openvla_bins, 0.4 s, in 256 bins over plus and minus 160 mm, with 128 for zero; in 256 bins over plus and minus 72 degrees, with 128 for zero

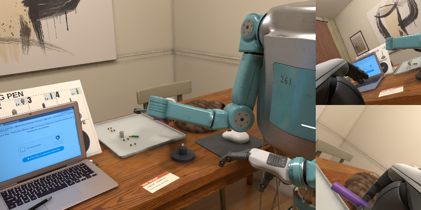R 45 55 1245, 10 65 75, 39 -72 57, 1, tips 16 34 124, 16 57 125, 6 44 63. L 218 178 787, -36 55 75, 80 59 -5, 96, tips 15 12 123, 21 -106 124, 4 -106 125. Base. Camera 535, -4 -95 -31

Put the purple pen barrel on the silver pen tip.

134 127 101 143 103 91 0 128 128 128 128 128 128 128 128 128 128 128 128 128 128 128 255 128 128 128 128 128 128 128 128 128 128 128 128
